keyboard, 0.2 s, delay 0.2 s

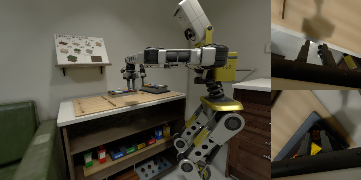R 80 182 1412, 0 100 0, 3 0 100, 23. L -36 149 895, 0 100 -1, 80 0 61, 31. Base. Camera 1075, -1 18 98, 100 4 0

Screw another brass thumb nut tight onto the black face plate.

R> e24 x6
